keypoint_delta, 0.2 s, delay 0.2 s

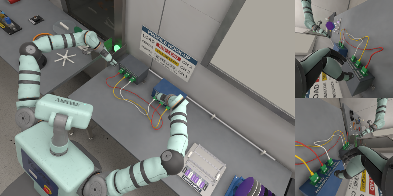R 204 943 569, 28 87 40, -84 3 54, 38, tips 13 14 104, 17 65 105, 4 65 106. L -98 942 816, 33 87 35, -72 0 69, 39, tips 13 -14 104, 18 -65 106, 3 -65 106. Base. Camera 1900, 10 85 52, 99 -12 0

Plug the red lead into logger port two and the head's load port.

R498498496498497506506497501t501500500i500501500m500501500 L495498497501497506507497500t500500501i500500500m500501500 B500500500
